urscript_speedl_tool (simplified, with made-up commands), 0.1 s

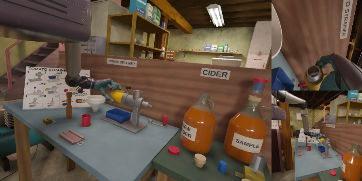R -90 210 790, 78 60 -14, 50 -48 72, 59, tips 15 9 125, 24 82 126, 7 83 125, -10 42 57, -22 41 51. Camera 1110, 2 21 98, 100 -9 0

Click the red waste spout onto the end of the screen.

speedl(in_tool([-0.015, -0.025, -0.115, 0.06, 0.11, 0.16]), a=5)
rq_move(89)
set_thumb([0.000, 0.013, 0.001])
set_index([0.000, 0.000, 0.000])
set_middle([0.000, 0.000, 0.000])
set_ring([0.000, 0.002, 0.011])
set_little([0.004, -0.004, 0.014])
